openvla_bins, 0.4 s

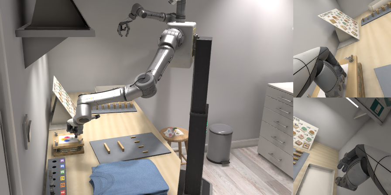R -185 -513 2362, -2 95 30, -100 -4 5, 22, tips 15 32 134, 26 70 136, 7 70 135, -11 43 71. L -395 217 1616, -11 89 45, 65 41 -64, 0, tips 22 -48 87, 18 -54 135, 7 -47 80, -11 -44 71. Base. Camera 772, 2 -95 -30

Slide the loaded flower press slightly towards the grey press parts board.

128 128 126 128 128 128 53 128 128 128 128 128 128 128 128 128 128 128 128 117 93 113 128 108 119 0 128 128 128 128 128 128 128 128 128 128 128 128 128 128 128
